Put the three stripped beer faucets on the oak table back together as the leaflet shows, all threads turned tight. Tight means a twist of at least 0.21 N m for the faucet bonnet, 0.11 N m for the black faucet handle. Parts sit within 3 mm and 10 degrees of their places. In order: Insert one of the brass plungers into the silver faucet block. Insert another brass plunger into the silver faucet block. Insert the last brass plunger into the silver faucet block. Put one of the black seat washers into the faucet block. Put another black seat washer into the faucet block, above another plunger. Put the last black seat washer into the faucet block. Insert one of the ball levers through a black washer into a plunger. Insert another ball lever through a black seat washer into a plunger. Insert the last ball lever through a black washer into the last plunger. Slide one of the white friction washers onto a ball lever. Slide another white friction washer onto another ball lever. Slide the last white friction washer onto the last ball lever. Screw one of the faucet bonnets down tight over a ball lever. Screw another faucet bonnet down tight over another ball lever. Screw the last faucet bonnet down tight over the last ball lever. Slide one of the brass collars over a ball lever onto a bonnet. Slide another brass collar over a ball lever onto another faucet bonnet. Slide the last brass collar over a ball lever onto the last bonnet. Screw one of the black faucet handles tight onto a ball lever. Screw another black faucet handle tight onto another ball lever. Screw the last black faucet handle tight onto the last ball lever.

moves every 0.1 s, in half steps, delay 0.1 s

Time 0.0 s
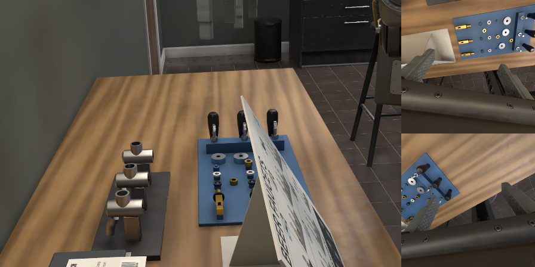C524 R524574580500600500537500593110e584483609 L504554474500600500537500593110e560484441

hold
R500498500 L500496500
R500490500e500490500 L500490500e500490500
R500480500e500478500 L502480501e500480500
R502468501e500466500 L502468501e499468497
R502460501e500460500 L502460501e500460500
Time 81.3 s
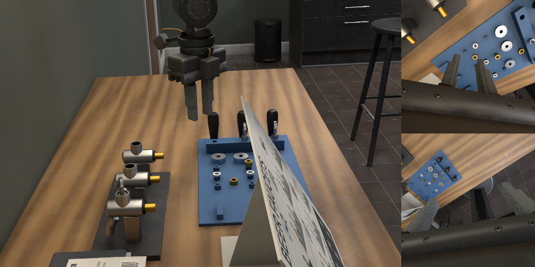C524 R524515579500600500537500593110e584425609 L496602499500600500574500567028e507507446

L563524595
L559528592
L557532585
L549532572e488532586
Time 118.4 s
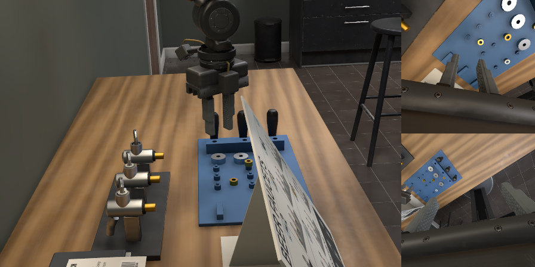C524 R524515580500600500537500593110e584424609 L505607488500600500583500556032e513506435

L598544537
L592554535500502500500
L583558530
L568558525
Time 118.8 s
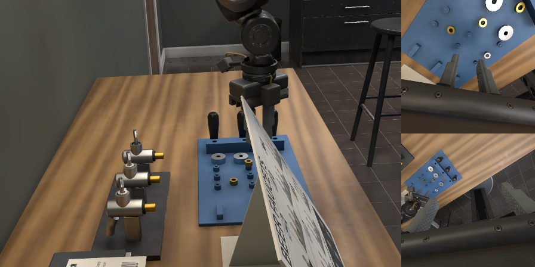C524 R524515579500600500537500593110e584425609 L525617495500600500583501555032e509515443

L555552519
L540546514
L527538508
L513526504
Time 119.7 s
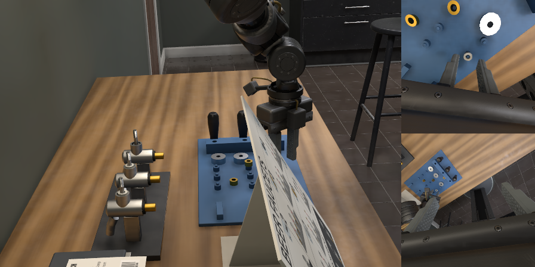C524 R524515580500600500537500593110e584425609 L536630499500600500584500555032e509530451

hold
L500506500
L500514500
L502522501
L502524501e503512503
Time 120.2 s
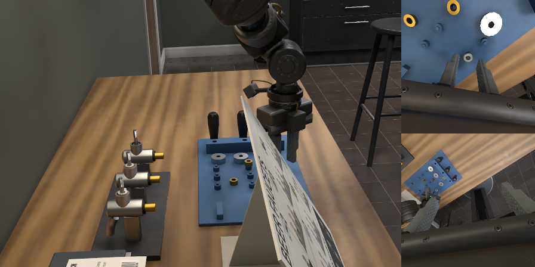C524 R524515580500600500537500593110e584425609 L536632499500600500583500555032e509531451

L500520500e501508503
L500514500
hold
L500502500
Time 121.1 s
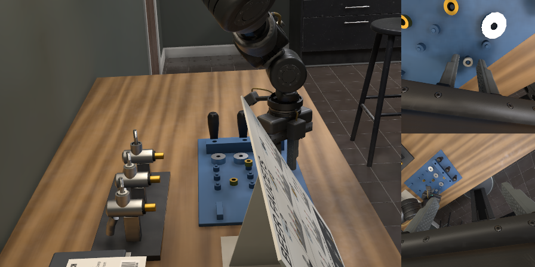C524 R524515580500600500537500593110e584425609 L536635499500600500584500555026e510533452

hold
hold
L500500500500500500495
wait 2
L500488500500500500504
L496476499
L479462500
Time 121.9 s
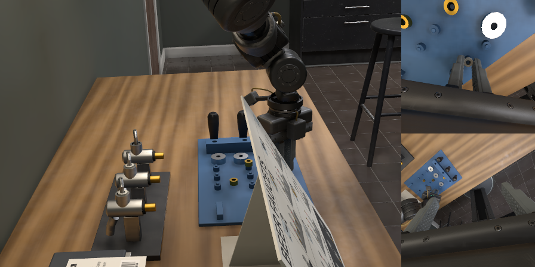C524 R524515580500600500537500593110e584425609 L536635499500600500584500555015e509533452

L456454499
L434446498
L415444497
L404444498e493436483
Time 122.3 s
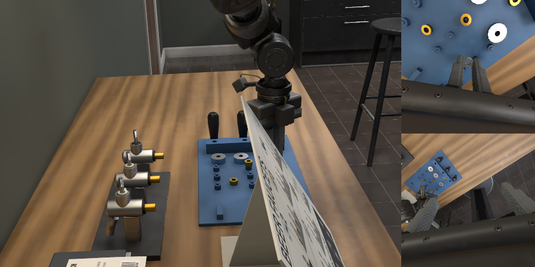C524 R524515580500600500537500593110e584425609 L528626498500600500584500555015e508525449

L401446496
L398448498500498500500
L400452498
L398454498
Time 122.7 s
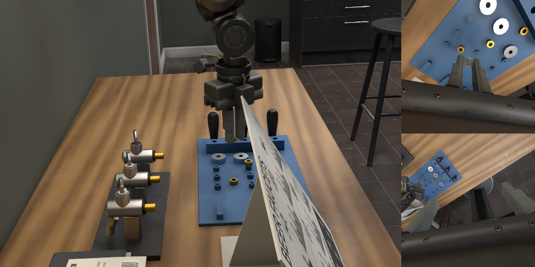C524 R524515580500600500537500593110e584425609 L508615498500600500583500555015e507513446

L398456498e489462515
L396458497
L396460497
L399468496
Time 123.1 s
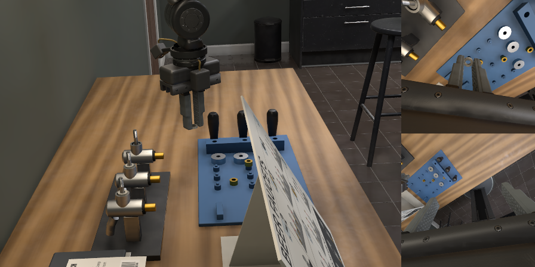C524 R524515579500600500537500593110e585425609 L485605497500600500583499556015e505504449

L406478498
L421488497499498502500
L435494499
L453500498
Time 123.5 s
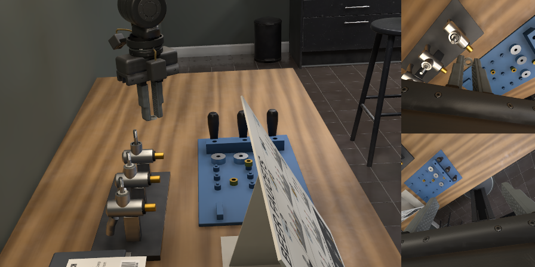C524 R524515580500600500537500593110e585425609 L469601496500600500583499556015e503503455

L467504498
L484506499
L494506500
hold
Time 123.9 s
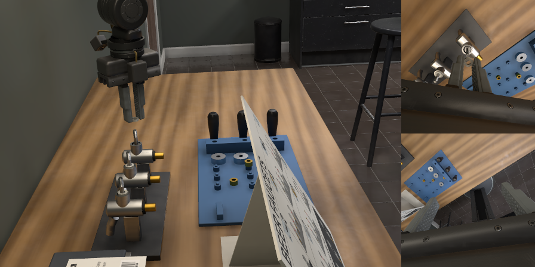C524 R524515580500600500537500593110e585425609 L461601496500600500583500556015e501504459

hold
hold
L500508500
L500516500
L500522500
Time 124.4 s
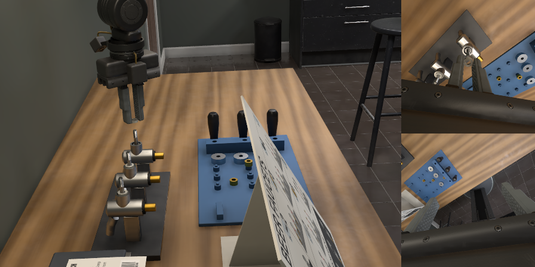C524 R524515580500600500537500593110e585425609 L461602496500600500583500556015e501505459

L502522501
L502526501
L500528500
L500530500
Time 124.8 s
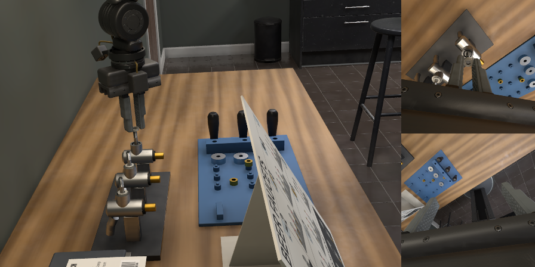C524 R524515580500600500537500593110e585425609 L461607496500600500583500556015e501508460

L500530500
L498524499
L500518500
hold
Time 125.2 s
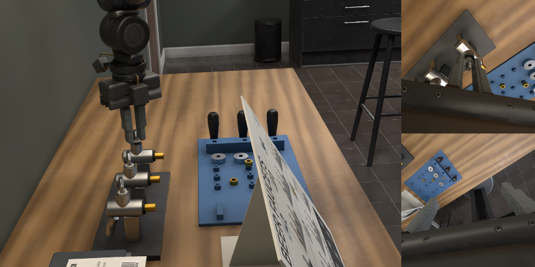C524 R524515580500600500537500593110e585425609 L461613496500600500583500556015e501512462

hold
hold
L500500500500500500510
L500500500
hold
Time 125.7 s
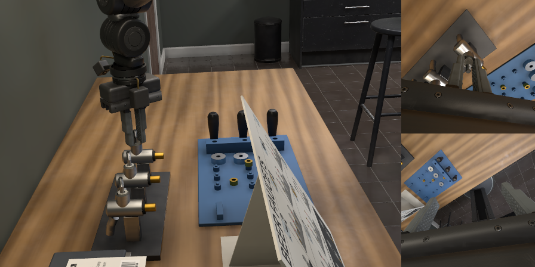C524 R524515580500600500537500593110e585425609 L461614496500600500583500556015e501512462

hold
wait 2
L500486500
L502470501
L505450504
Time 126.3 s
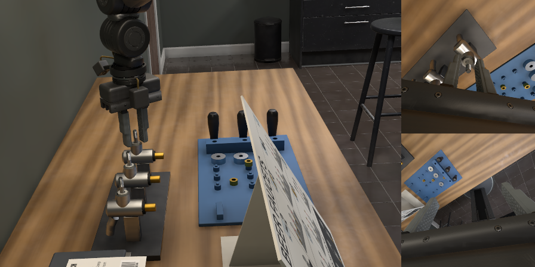C524 R524515580500600500537500593110e585425609 L461613496500600500583500556025e501512462

L515438507499500497519
L531442516499498497500
L548456527500498500500e503470482
L565478535500496500500e505484485
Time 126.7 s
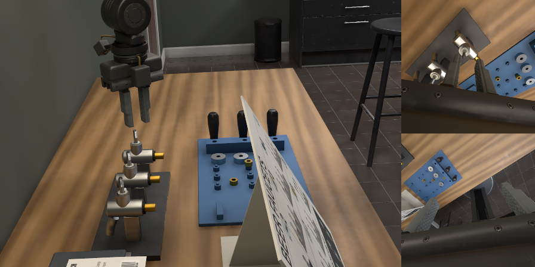C524 R524515579500600500537500593110e585425609 L464602498500600500582500557028e501506459

Re498500499 L575494540e502494492
L583514544501496498500e497512503
L584532547500496500500e496524511
L584548547500494500500e493534523
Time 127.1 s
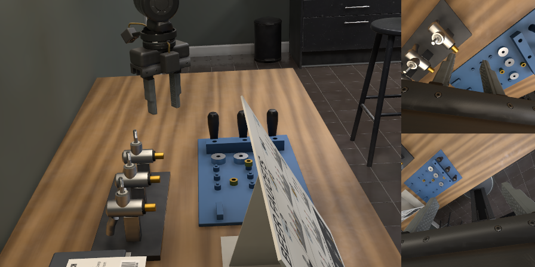C524 R524515579500600500537500593110e584425609 L478601505500600500581500559044e502504457

Re500498500 L580560546
L570570538501496498500
L559574533501496498500
L547574523
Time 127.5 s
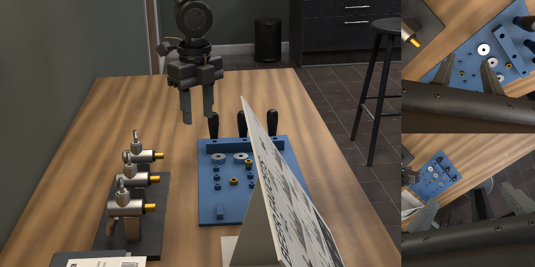C524 R524515580500600500537500593110e585425609 L494612514500600500579500561044e500512463

L536566518500498500500
L523554513502498501500
L516542509
L507526504
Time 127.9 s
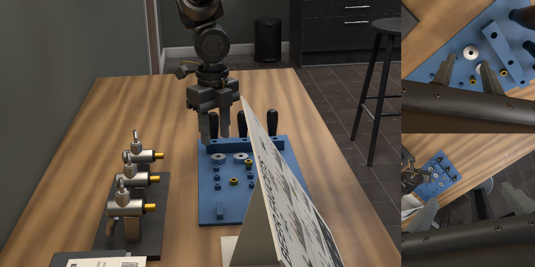C524 R524515580500600500537500593110e585425609 L502626518501600500578500563044e501523468

L504514501500500500500
hold
hold
hold
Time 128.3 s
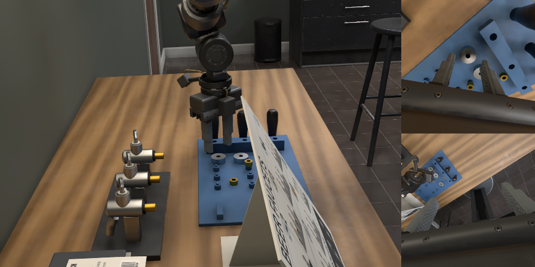C524 R524515580500600500537500593110e585425609 L503630519500600500578500563044e501525469

L500510500
L500520500
L500530500
L499530502
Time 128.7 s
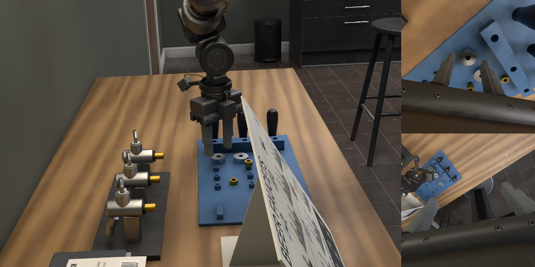C524 R524515580500600500537500593110e585425609 L503632519500600500577500563044e502527469

L500528500
L500520500
L500510500
hold
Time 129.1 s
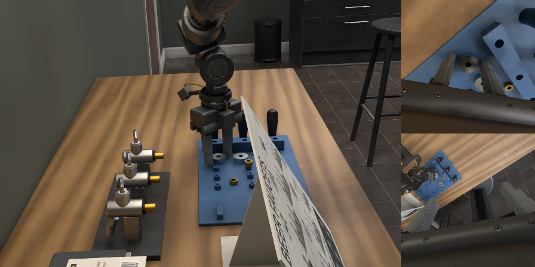C524 R524515580500600500537500593110e585425609 L502637519500600500578500563044e503530470

hold
L500498500500500500460
L500500500500500500460
L500500500500500500460
L502500501500500500461
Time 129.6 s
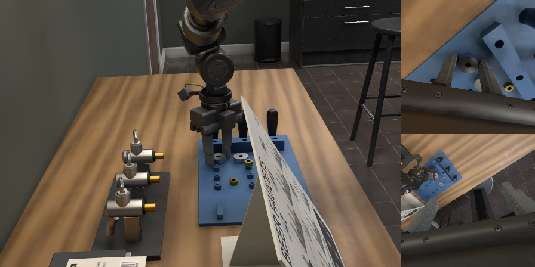C524 R524515580500600500537500593110e585425609 L502637519500600500578500563033e503531470

hold
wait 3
L500486500
L497470495500498500500
L489446482500494500500
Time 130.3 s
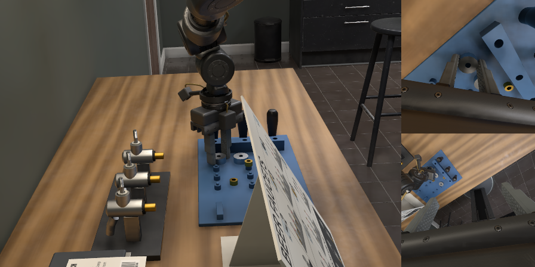C524 R524515580500600500537500593110e585425609 L503637519500600500578500563032e502530470

L478430462500486500500e497446455
L465424437500476500500e504438432
L456430419500466500500e514444423
L449438409500460500500
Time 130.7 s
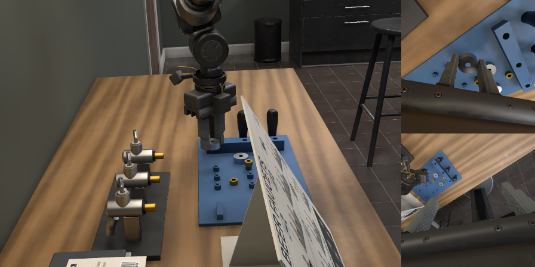C524 R524515580500600500537500593110e584425609 L498624512500600500571500570032e502521461

L445444408500460500500
L444450405498460499500
L444454405498460499500
L444458403500460500500
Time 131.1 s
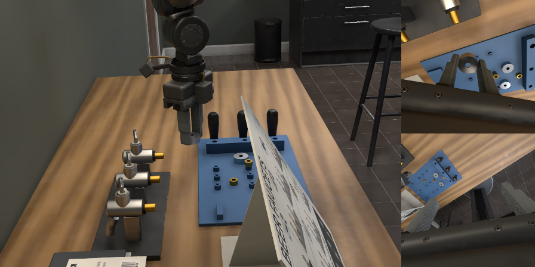C524 R524515579500600500537500593110e584425609 L488612493500600500549500587032e508512445

L443458401500460500500e528472450
L444462399500462500500e523472461
L443466401498462499500
L442474403497464501500
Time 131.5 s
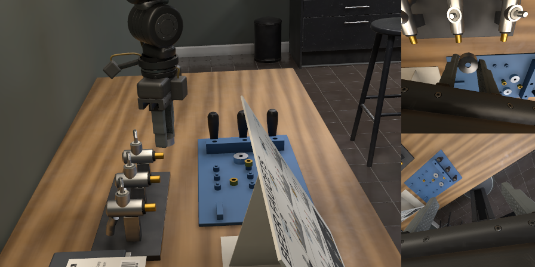C524 R524515579500600500537500593110e584425609 L476604473501600501523499597032e513507434

L445480408499466502500
L452490418499472502500
L461496429500478500500
L472504449498486499500
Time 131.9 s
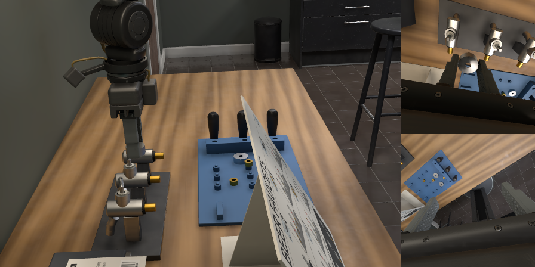C524 R524515580500600500537500593110e584425609 L465600454500600501500499600032e516506431

L480508464497492501500
L489508482
L495506494500498500500
hold
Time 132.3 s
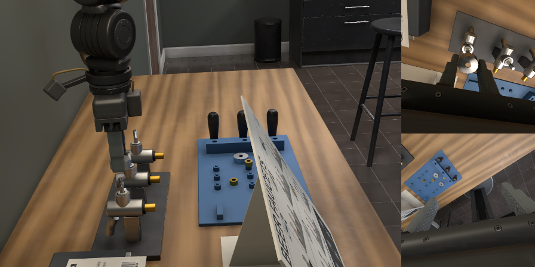C524 R524515579500600500537500593110e584425609 L461601446500600500493500600032e515507433

L500500500500500500500
hold
hold
L500510500
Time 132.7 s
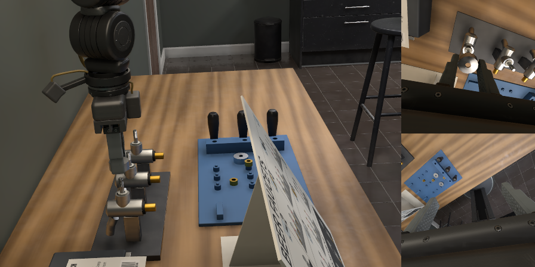C524 R524515579500600500537500593110e584425609 L460602446500600500492500600032e514507433

L500518500
L500524500
L500524500
L500530500
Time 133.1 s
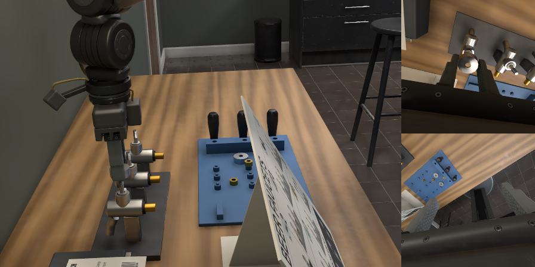C524 R524515580500600500537500593110e584425609 L460605446500600500492500600032e514509434

L500534500
L500532500
L499528502
L499520502
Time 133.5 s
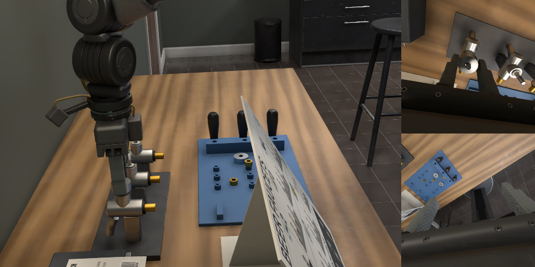C524 R524515579500600500537500593110e584425609 L460612446500600500492500600032e513513436

L502514501
L502506501
L500502500
hold
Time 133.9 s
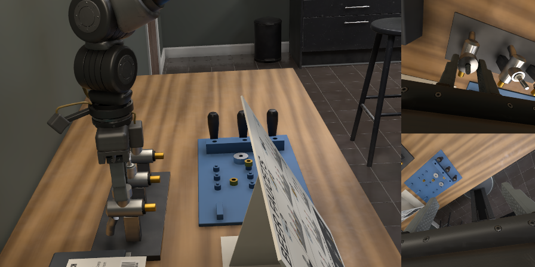C524 R524515580500600500537500593110e584425609 L460614446500600500492500600032e513515437

hold
L500502500500546500500e499486502
L500502500500590500500
L500502500500614500500
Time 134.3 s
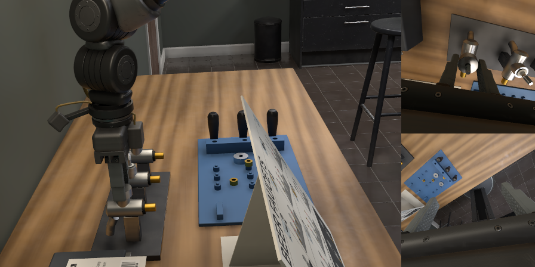C524 R524515580500600500537500593110e585425609 L460614446500600500522500598032e512513437

L500502500500616500500
L500502500500616500500
L500502500500616500500e499496502
L501502498500616500500
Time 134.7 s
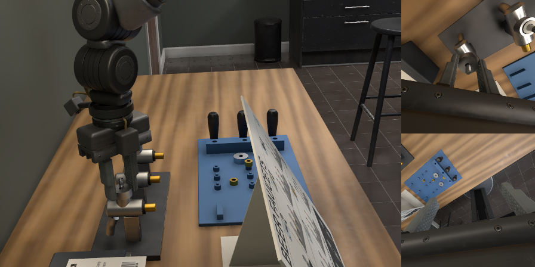C524 R524515580500600500537500593110e585425609 L460614446500600500586500551032e511511438

L501502498500616500500e503502499
L499502497499616502500
L499502497499616502500e501498498
L498502499500616500500e502504501
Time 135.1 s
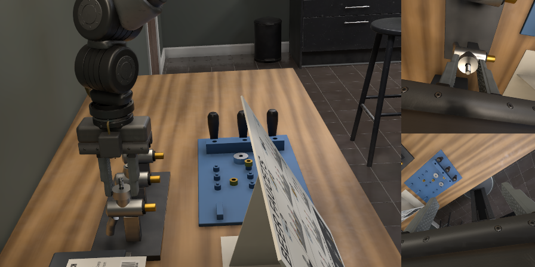C524 R524515580500600500537500593110e585425609 L460615446500600500598500482032e511511438

L498502499498616499500
L498500499500614500500e497500501
L498500499500616500500e500502500
L500500500500616500500
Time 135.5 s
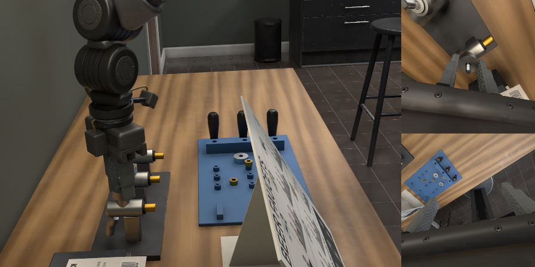C524 R524515579500600500537500593110e585425609 L460615446500600500555500416032e511511438

L500500500499616502500e499502496
L500500500500614500500
L500500500500616500500e500500500
L500500500500616500500e503502499
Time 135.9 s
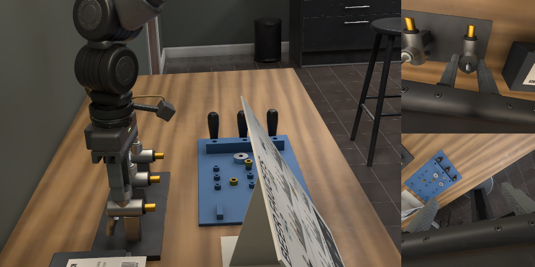C524 R524515580500600500537500593110e585425609 L460615446500600500477500403032e511511438

L500500500500616500500
L500500500500616500500e500500500
L500500500500616500500e501506498
L500500500500616500500
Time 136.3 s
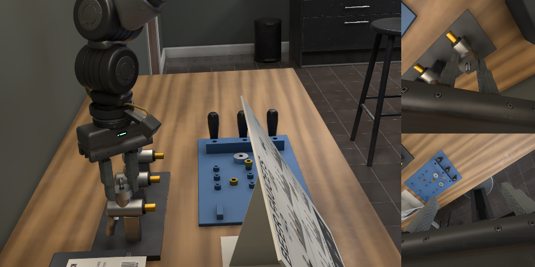C524 R524515580500600500537500593110e585425609 L460615446500600500413500451032e511510438

L500500500500616500500
L498500499500616500500
L498500499500608500500
L498500499500572500500
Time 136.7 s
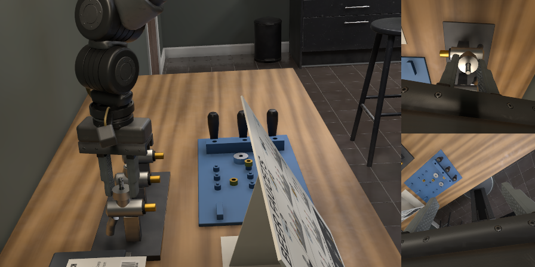C524 R524515580500600500537500593110e585425609 L460615446500600500404500529032e511509438

hold
hold
hold
L498500499500500500510
L498500499500500500508
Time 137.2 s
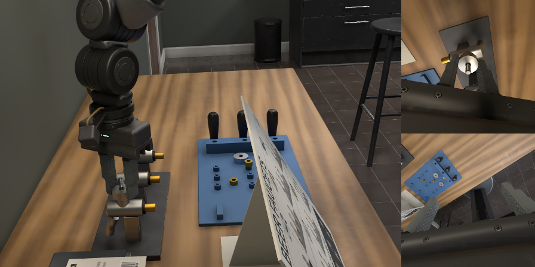C524 R524515580500600500537500593110e585425609 L460615446500600500413500549032e510508439

hold
hold
L502500501500474500500
L502500501500432500500
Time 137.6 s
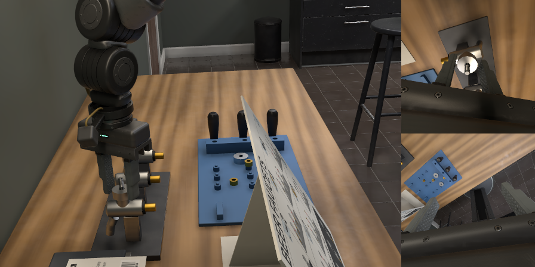C524 R524515579500600500537500593110e585425609 L460615446500600500413500549040e510508439

L502498501500398500500
L500498500500386500500
L500500500500386500500
L500500500500386500500
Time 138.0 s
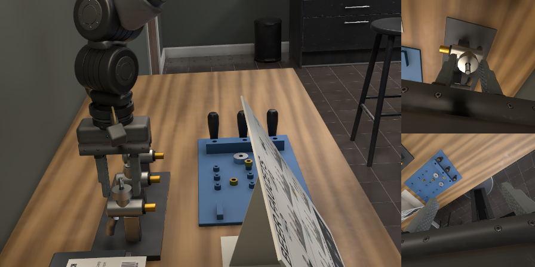C524 R524515580500600500537500593110e585425609 L460615446500600500400500491040e511511438

L500500500500384500500
L502500501500384500500
L502500501500386500500e503510497
L500500500500386500500
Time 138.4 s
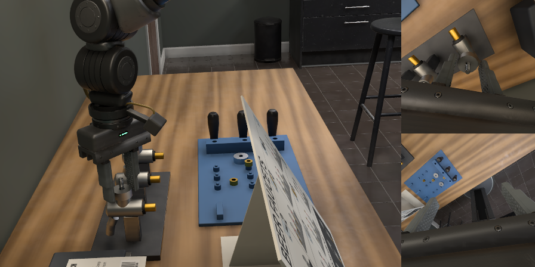C524 R524515580500600500537500593110e585425609 L460615446500600500437500422040e513514437

L500498500500386500500
L500500500500386500500
L500500500500386500500
L500500500500386500500
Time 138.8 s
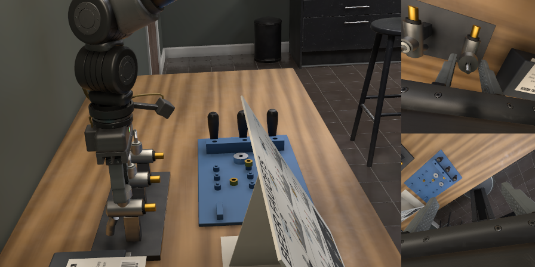C524 R524515580500600500537500593110e585426609 L460615446500600500523500403040e514518436

L500498500500386500500
L502500501500386500500
L502500501500384500500
L500500500500386500500
